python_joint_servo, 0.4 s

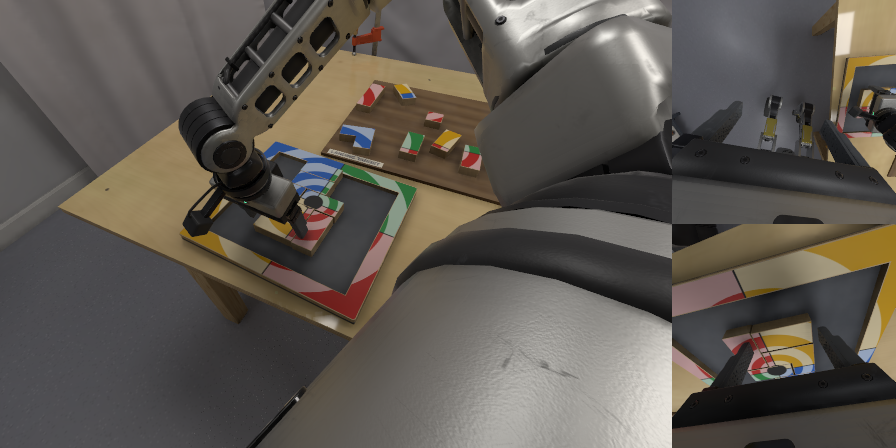R joints -65 146 44 118 87 -67 152, 386 -209 804, 8 -25 -96, 95 30 0, 91. L joints 127 33 -99 100 -57 96 -113, 388 112 1068, 0 0 -100, 0 -100 0, 110. Torso joints 325. Base. Head -46 52. Camera 93 -54 1191, 43 -45 -78, -72 -70 0
right.servo_j([-1.130, 2.551, 0.774, 2.067, 1.514, -1.166, 2.644])
right.gripper.move(0.091)
left.servo_j([2.222, 0.572, -1.725, 1.745, -1.000, 1.681, -1.978])
left.gripper.move(0.110)
torso.move(0.325)
base.move(0.000, 0.000, 0.000)
head.move(-0.798, 0.900)

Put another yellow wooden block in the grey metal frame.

right.servo_j([-1.079, 2.530, 0.786, 2.085, 1.560, -1.195, 2.622])
head.move(-0.796, 0.899)
